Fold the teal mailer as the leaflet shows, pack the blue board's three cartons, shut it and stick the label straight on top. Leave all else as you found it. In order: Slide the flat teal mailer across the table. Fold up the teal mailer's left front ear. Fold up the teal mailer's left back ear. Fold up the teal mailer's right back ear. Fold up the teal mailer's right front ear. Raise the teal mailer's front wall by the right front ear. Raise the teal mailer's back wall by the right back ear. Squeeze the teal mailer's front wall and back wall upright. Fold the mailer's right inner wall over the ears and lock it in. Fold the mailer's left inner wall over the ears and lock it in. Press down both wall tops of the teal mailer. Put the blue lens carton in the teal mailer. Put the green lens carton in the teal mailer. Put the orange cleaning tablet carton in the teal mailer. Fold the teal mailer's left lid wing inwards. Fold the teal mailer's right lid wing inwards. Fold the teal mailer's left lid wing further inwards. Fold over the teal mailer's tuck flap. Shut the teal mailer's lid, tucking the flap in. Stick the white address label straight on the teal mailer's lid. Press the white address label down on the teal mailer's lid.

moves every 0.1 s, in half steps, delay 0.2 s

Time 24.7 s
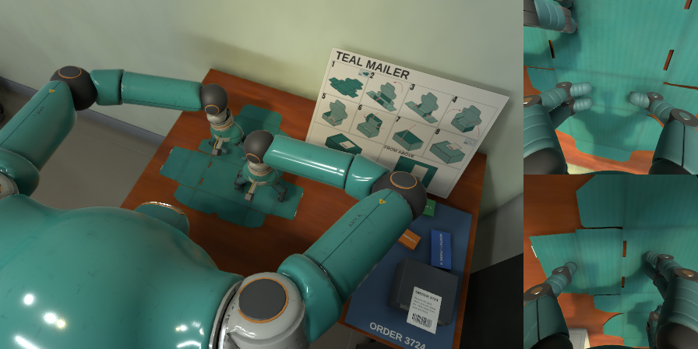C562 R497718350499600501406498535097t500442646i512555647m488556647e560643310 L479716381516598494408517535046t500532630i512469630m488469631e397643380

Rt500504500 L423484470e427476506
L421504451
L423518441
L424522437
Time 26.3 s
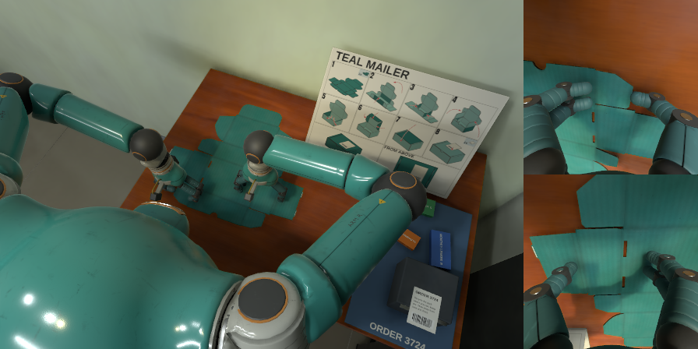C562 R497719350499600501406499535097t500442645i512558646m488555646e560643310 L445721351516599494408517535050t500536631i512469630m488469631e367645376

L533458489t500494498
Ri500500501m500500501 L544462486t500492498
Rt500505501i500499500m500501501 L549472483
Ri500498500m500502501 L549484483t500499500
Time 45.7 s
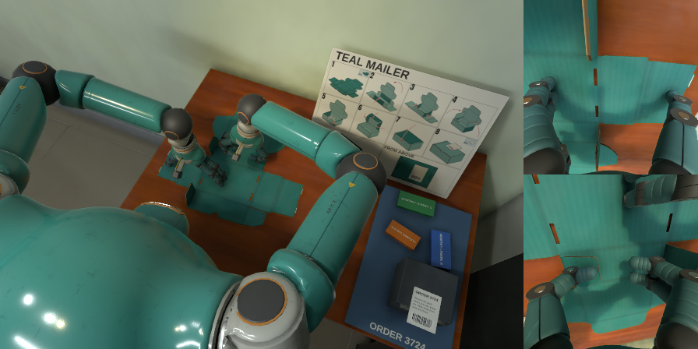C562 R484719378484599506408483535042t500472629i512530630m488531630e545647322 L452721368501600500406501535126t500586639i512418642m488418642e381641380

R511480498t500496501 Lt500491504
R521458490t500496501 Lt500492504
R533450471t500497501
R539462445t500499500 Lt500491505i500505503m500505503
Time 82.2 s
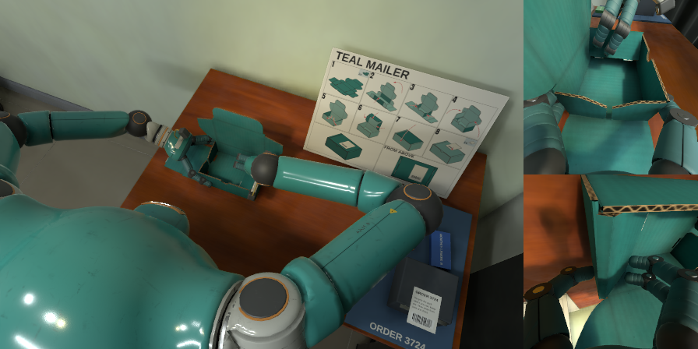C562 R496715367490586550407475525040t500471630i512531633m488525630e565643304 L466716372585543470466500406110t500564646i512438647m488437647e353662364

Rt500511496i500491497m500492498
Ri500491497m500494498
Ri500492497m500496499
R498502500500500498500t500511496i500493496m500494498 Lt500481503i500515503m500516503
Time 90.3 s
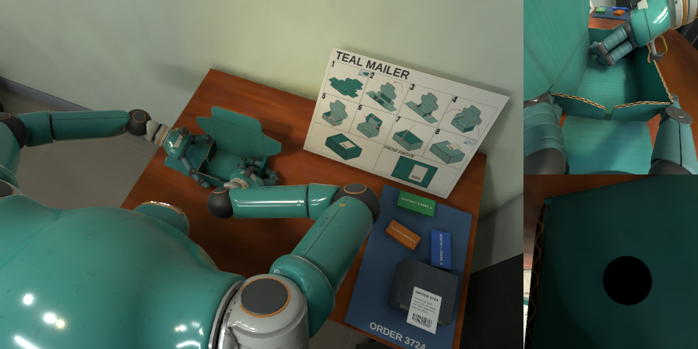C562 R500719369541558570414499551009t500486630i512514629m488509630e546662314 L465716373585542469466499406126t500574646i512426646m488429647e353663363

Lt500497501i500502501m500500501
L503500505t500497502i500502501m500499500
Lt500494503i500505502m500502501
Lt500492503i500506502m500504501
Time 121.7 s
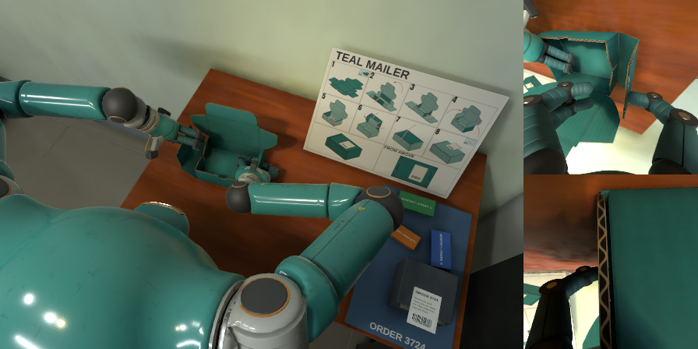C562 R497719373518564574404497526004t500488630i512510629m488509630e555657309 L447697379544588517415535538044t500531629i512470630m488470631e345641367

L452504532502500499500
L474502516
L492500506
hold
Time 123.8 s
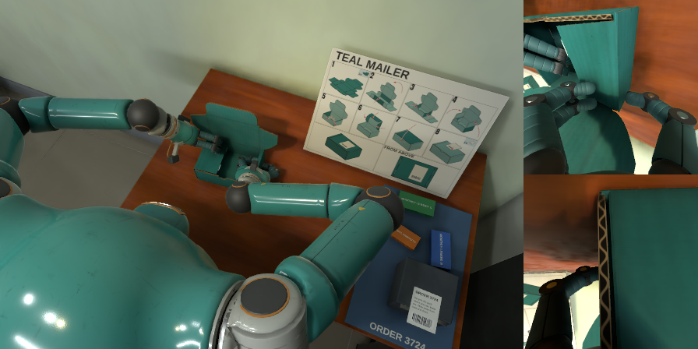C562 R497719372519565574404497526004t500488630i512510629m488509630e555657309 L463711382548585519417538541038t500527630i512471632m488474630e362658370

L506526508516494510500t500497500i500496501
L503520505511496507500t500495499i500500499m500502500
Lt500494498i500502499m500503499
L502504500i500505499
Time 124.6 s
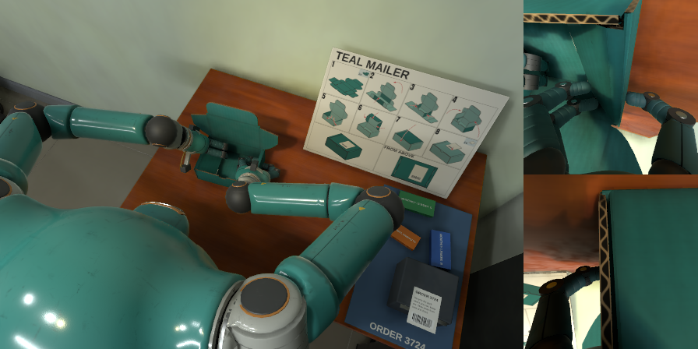C562 R498719372519565574404497527004t500488630i512510629m488509630e555657309 L464716384539586532412524540038t500527629i512468632m488477630e368662370

Lt500493498i500505498m500502499
Li500505498m500502499
Lt500493497i500505498m500502499
Lt500493498i500504499
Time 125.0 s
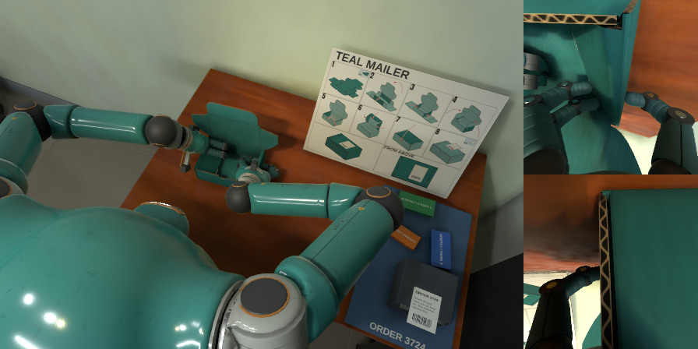C562 R498719372519565574404497527004t500488630i512510629m488509630e555657309 L464716384538586533412524540035t500526629i512470631m488478629e368662370

Lt500495498i500501500m500499500
Lt500497499
Lt500498500i500499501m500498501
L502504499503498503500t500493498i500503500m500502500
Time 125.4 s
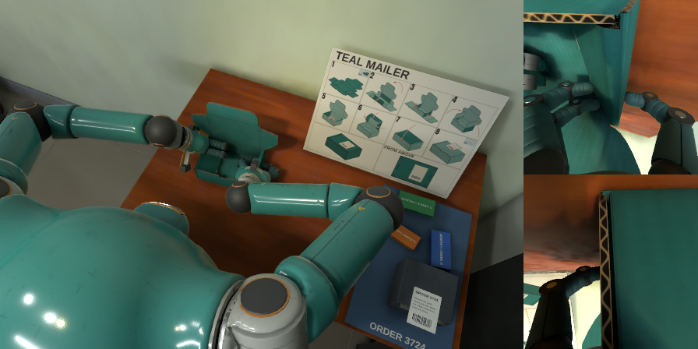C562 R498719372519565574404497527004t500488630i512510629m488509630e555657309 L464716384538586533412524540034t500526629i512471631m488479629e368662370

L500510500512492509500t500489496i500506498m500505498
L500512502519488515500i500507498
L500512502523488516500t500489496i500509496m500507498
L499512504523488516500t500490497m500507498
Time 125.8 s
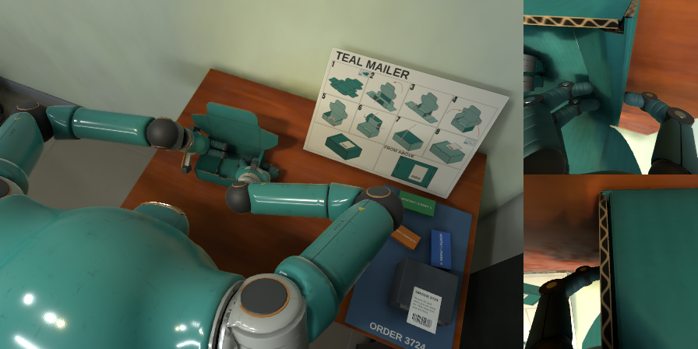C562 R498719372519565574404497527004t500488630i512510629m488509630e555657309 L463717385533586539409518538030t500523628i512473630m488480629e372664370

L499514504521488515500t500490497e545512500
L501510502515490507500t500491498i500504499m500506499
L500506502504494499500t500490497i500505499m500508498
L498504501498498491500t500489496i500506499m500509498
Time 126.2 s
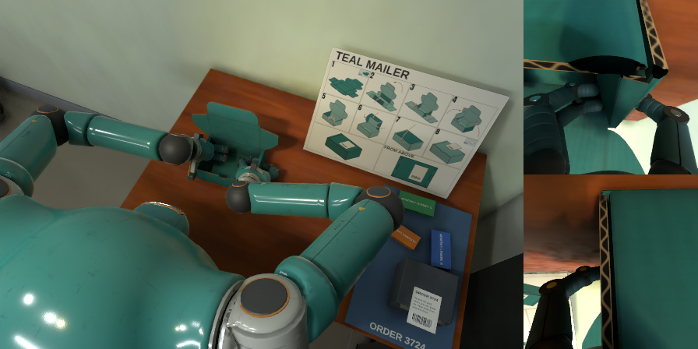C562 R498720372519565573404497527004t500488630i512510629m488509630e555657309 L462719386520581555405502531020t500518627i512479628m488483628e379666370

L497504503497500487500t500488495i500507498m500510497
L497502503499500485500t500488494i500507497m500511496
L497502503499500487500t500487494i500508497m500512495
L497502503497498487500t500487494i500509497m500513494
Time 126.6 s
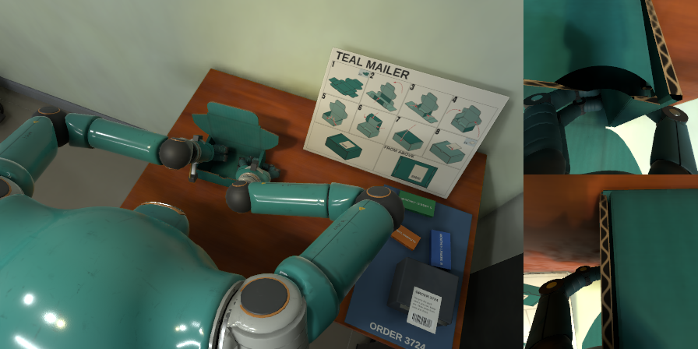C562 R498720372519565573404497527004t500488630i512510629m488509630e555657309 L462718386524580555405508530018t500516628i512480628m488483629e375667369

L497502503496498489500t500487493m500514493
L500500502498500491500t500486493i500508497m500515493
Lm500515493
Lt500486493i500506497m500515493
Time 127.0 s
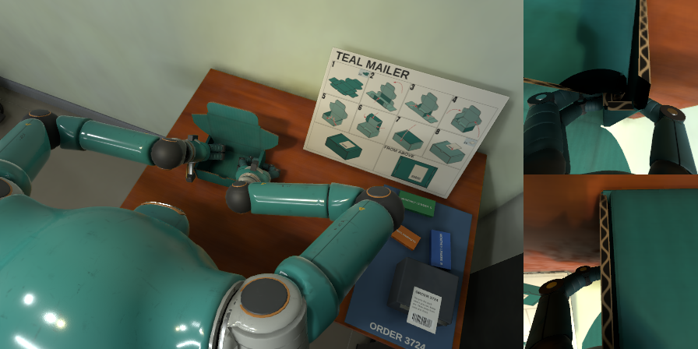C562 R498719372519565574404497527004t500488630i512510629m488509630e555657309 L461718386530578555406516529012t500514628i512485627m488485629e371667368

Lt500486493i500506498m500515493
Lm500515492
L504502501
Lt500486492m500515492
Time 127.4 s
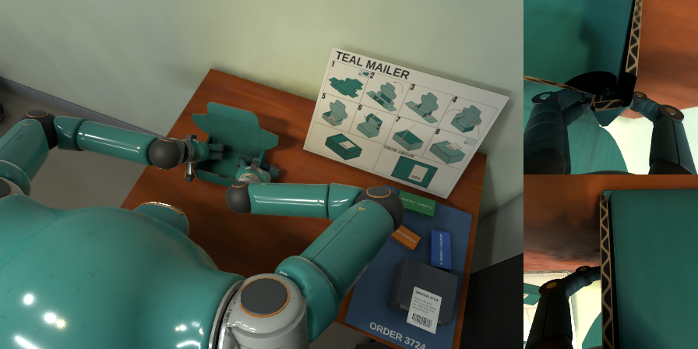C562 R498719372519565574404498527004t500488630i512510629m488509630e555657309 L461718386531578555406516529006t500512628i512489626m488487629e370667368

L504504501501500504500t500493497i500502499m500508497
L506506501505500513500t500501500i500499500m500501500
L506508501506500520500t500502500i500498500m500498500
L506510499506500520500t500503500i500497500m500496500
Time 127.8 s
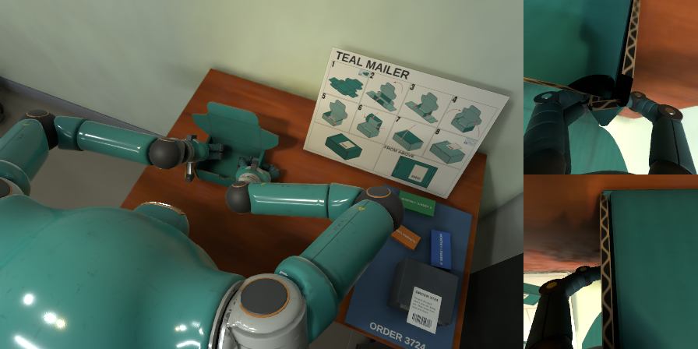C562 R498719372519565574404498527004t500488630i512510629m488509630e555657309 L461718386528578556405513530006t500511628i512489627m488488630e373667369

L502508500505500515500t500502500i500497500
Li500499500
Li500501500
hold
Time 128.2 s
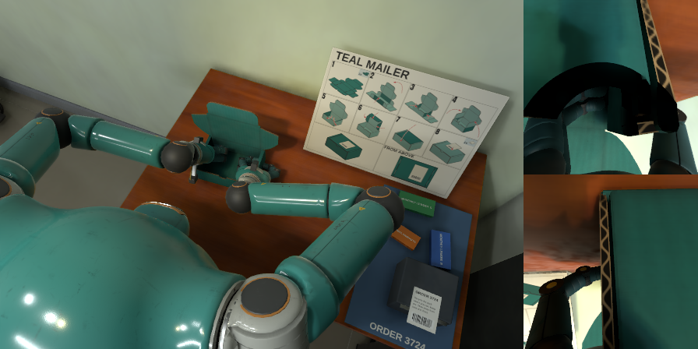C562 R498719372519565574404497527004t500488630i512510629m488509630e555657309 L461719386519579559405500530013t500516629i512486627m488485630e379667370

L502500500t500500501i500498503m500500501
Li500500504m500504501
Li500501504
Li500503502m500505500
Li500505501m500505500
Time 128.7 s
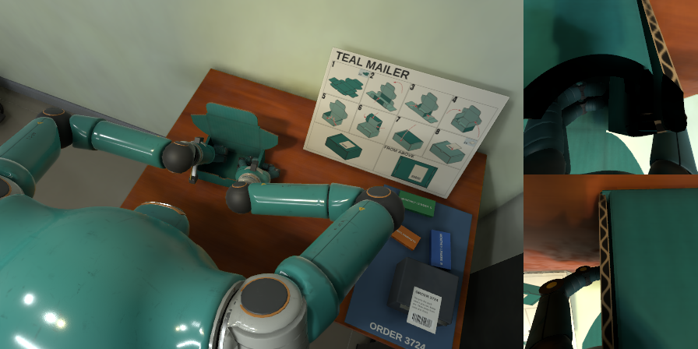C562 R498719372519564574404497527004t500488630i512510629m488509630e555657309 L461719386518579559405500530013t500516630i512486630m488486631e379667370

Li500505500m500505500
Li500506500m500505500
Li500506500m500505500
Lt500495498i500503498m500503498
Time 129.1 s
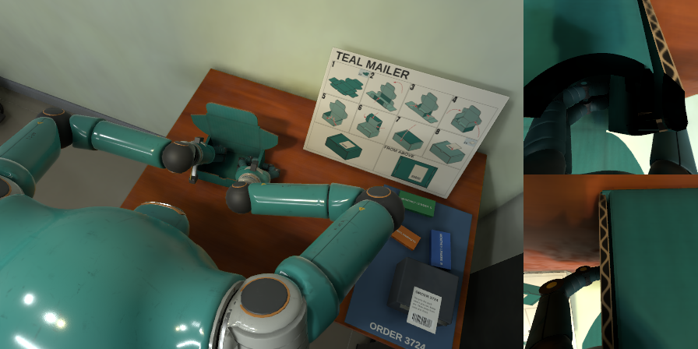C562 R498719372519564574404497526004t500488630i512510629m488509630e555657309 L461719386519579559405500530008t500516630i512491631m488491631e379667370

L500502502t500489494i500507495m500507495
Lt500483489i500510491m500511491
L500502502499500496500i500511492
L500500502496500489500t500483489i500513492m500513492
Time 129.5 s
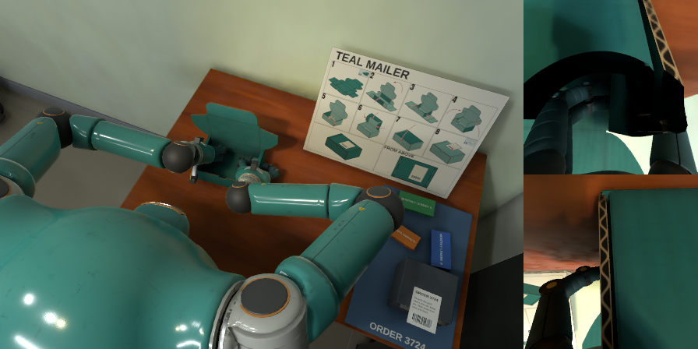C562 R497719372519564574404497526004t500488630i512510629m488509630e555657309 L461719386519579559405500530004t500514629i512493630m488493630e379667370

L500496500493500484500t500483490
L500496502494500482500
L501496502492498480500m500514491
L500496502492498480500
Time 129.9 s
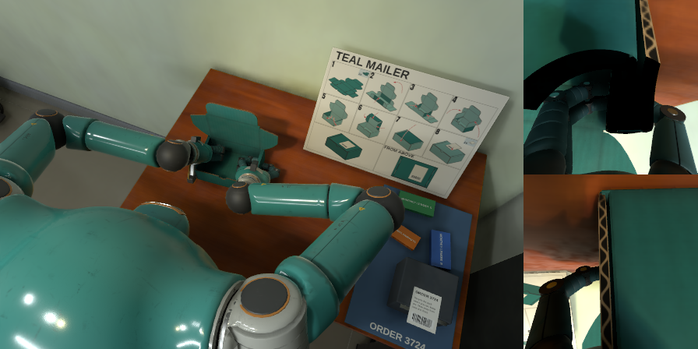C562 R497719372518564574404497526004t500488630i512510629m488509630e555657309 L461719386527578556405510530004t500514629i512493631m488492631e373668368

L500494502494500480500
L500496502494500482500m500516489
L501496502495498487500
hold
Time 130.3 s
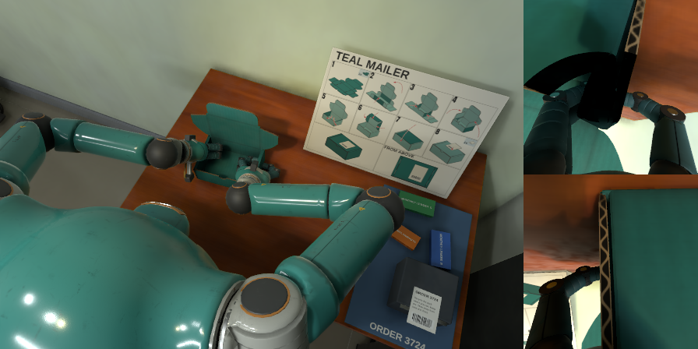C562 R498719372518564575404497526004t500488630i512510629m488509630e555657309 L461718386537576553407524530006t500514629i512493631m488490632e367668366

Lm500518487
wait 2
R500514500505500495500t500511493i500493497m500491495 L500498500500500500500t500488493i500509493m500514491
R500510498504500493500t500503498i500498499m500497499 L498496500499500504500t500496498i500503498m500504498
R499504498503502495500t500499500i500501500m500501500 L498496500501500506500t500501500i500499500m500499500
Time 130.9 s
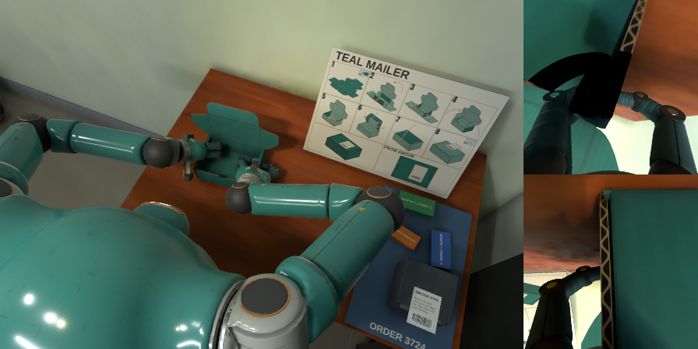C562 R498719372519564575404497526004t500488630i512510629m488509630e555657309 L461718386538576553408525529006t500514629i512493632m488490632e366668366

R500498498500504498500t500497500i500502500m500502500 L496496499502500509500t500502500i500498500m500498500
R500494500499506498500t500496500i500503500m500503500 L495498497502500509500t500504500i500497500m500497500
R502488500496506499500t500495500i500504500m500505500e496488509 L495498497500500508500t500505499i500495499m500495499e510490509
R501486496487502505500t500492500i500510500m500511500e504474509 L496492493491500512500t500509500i500486498m500489498
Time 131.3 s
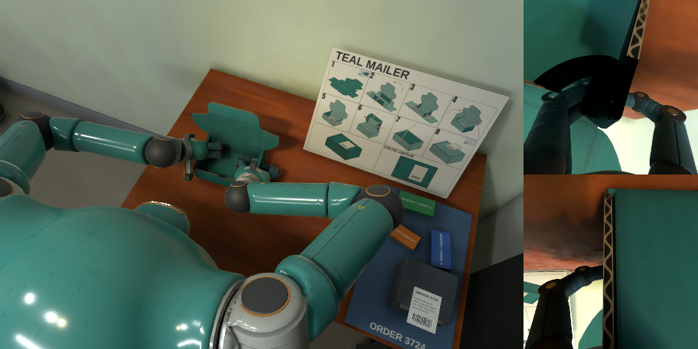C562 R497719372520566573404499527009t500486630i512513630m488511631e554657310 L461717386534577554407520530009t500516630i512491632m488488633e369667368

R499482494477500511500i500508501m500509500 L494482488481502518500t500505500i500485498m500492498
R496480491470498514500i500505501m500506500 L497476485475506521500t500502500i500491499m500495499
R496478491468498513500 L495476485473506520500i500498500
R496478491466498513500 L493476484471506518500
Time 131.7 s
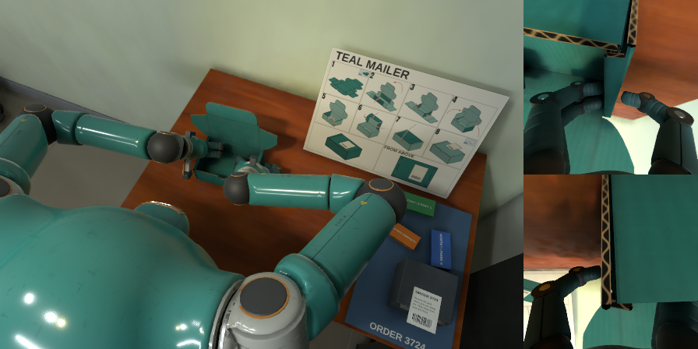C562 R497715371518575564404498529025t500479630i512521630m488520631e556650312 L460714384526584547405512530027t500523629i512479630m488479631e372662372

R496480491466498515500 L491476484470506516500
R497480487467498517500 L488476483468506507500
R499480485469498519500 L484480482467504499500
R499480479470496522500 L478486487472504496500
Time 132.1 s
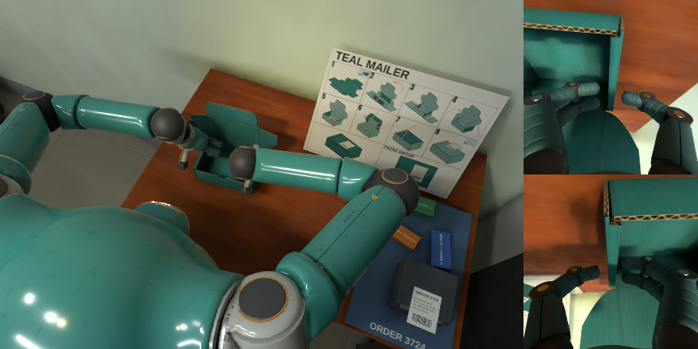C562 R496711368508589544404496527027t500478630i512521631m488521631e559642312 L458709380517595527406508532027t500522629i512478630m488479631e374656374

R501480476474496525500 L475492492479502495500
R510486476481496522500 L484498496488500497500
R515492479486498515500 L494500499
R511498488492498508500
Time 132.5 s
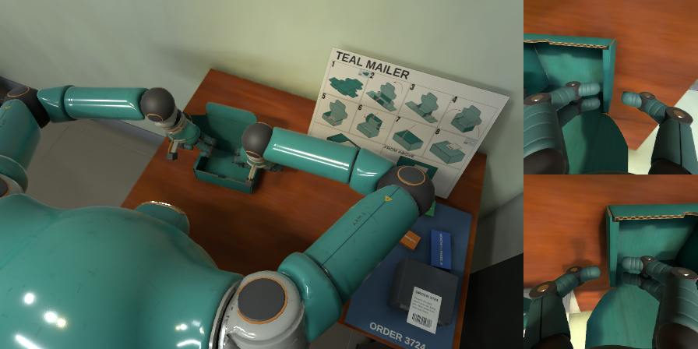C562 R496707363493597525405486527027t500478630i512521631m488521631e563637308 L454706377521597509407517532027t500522629i512479630m488479631e367654373

R503500497
hold
hold
hold
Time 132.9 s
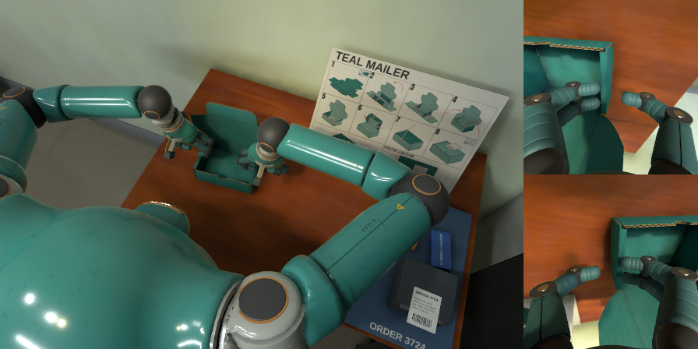C562 R498706361487597520405482526027t500478630i512521631m488521631e565637305 L454706377521597508407517531027t500522629i512479630m488479631e367654373

hold
hold
R502502499
hold
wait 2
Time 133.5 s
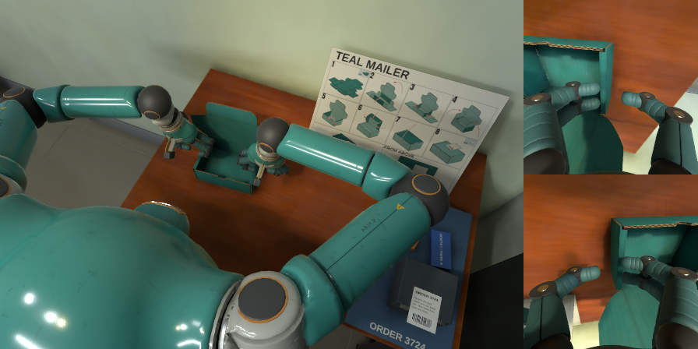C562 R498706361487597520405482526027t500478630i512521631m488521631e565637305 L454706377521597508407517531027t500522629i512479630m488479631e367654373

R498514501498502500500 L500514500500502500500
R496524501 L500526500
R496526499 L498528501
R500524498 L500522502
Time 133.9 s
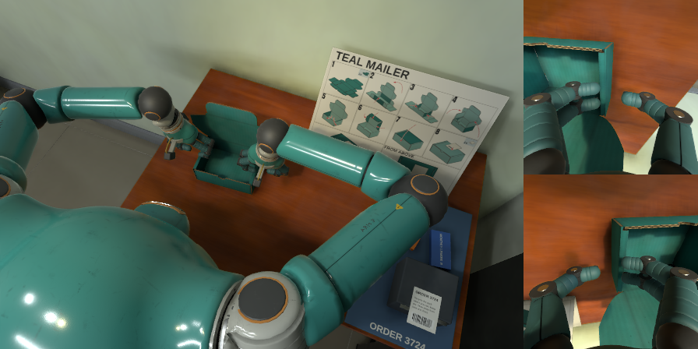C562 R498708361487597519405482527026t500478630i512520629m488521631e564638306 L454709377521598508407517532027t500522629i512479630m488479631e367655373

R503528497 L498524501
R503532497i500502505e498510501 L496528501i500500503
R505530497i500503507 L496526501i500500505
L493522503499500504500i500500507
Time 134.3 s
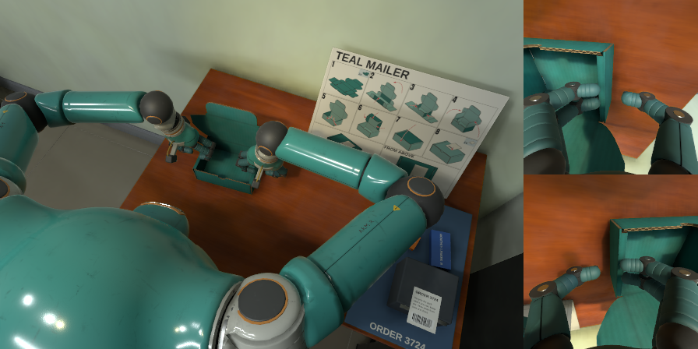C562 R497710361486597520406481527025t500478630i512519625m488521629e564639306 L454711377522597508407519533026t500522629i512479626m488479631e367656372

Ri500504509m500500502
Ri500505510 Li500499509
R507528496i500505511
R507530496i500506512m500500503 Li500498510
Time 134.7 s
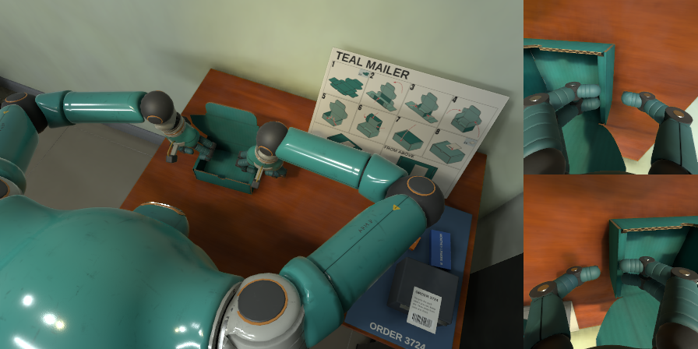C562 R497710362486597520406480527025t500478630i512518625m488521629e564639306 L454711377522597507407519533026t500522629i512480626m488479631e367657372

R509532496i500507513 L493522503i500497511
R510536494i500509513m500501503 Li500496512
R512538494i500510514
R510540494i500511515 Li500494512
Li500493512
Ri500512515m500502503 Li500493512
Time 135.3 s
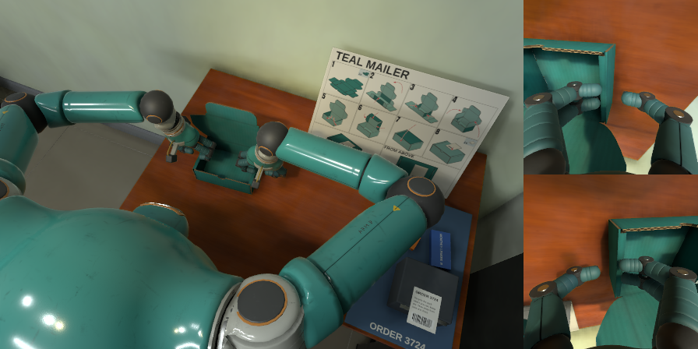C562 R497710362485597520406480526025t500478630i512518625m488520630e564639306 L454710377523597507407519533025t500522629i512481628m488479631e367656372

Li500492512
R510538494i500512514
R509530496 L493526504i500491511
R509518496i500512514 L493524503
R507510496i500512513 L493522503i500490511
R503504497m500500499 L493520503
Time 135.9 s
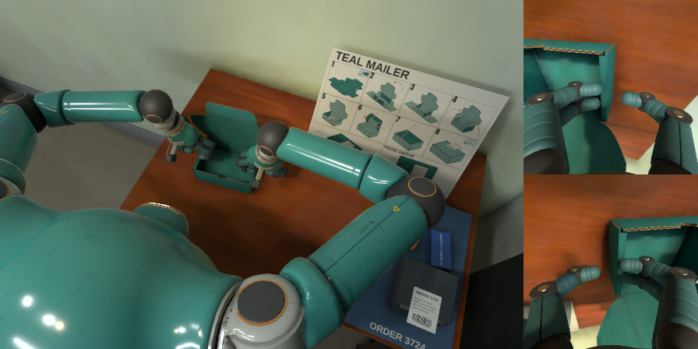C562 R497709361485597520406480527026t500478630i512519627m488521632e565638306 L454710377523597506408519533025t500522629i512481629m488479631e367656372

R500506500i500511509m500499498
R495512503m500499498 Li500490510
R493518503m500499499 Li500489509
R496524501i500511506
